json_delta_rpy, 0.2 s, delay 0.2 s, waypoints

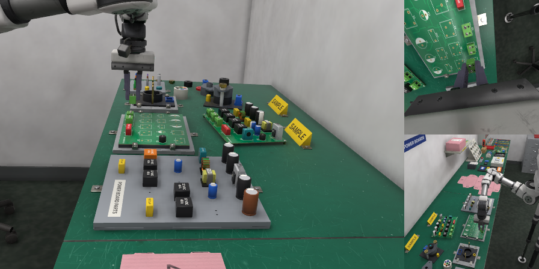R 575 237 69, 0 -1 -100, -100 0 0, 17. Base. Camera 620 -818 342, 14 93 -34, 99 -12 7

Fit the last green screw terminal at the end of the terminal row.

{"arm": {"position": {"x": -5.5, "y": 16.6, "z": -27.0}, "rotation": {"roll": 0.2, "pitch": 0.0, "yaw": 0.5}, "grip": 0.00}, "base": {"forward": 0.2, "left": 0.7, "turn_left": 0.0}}
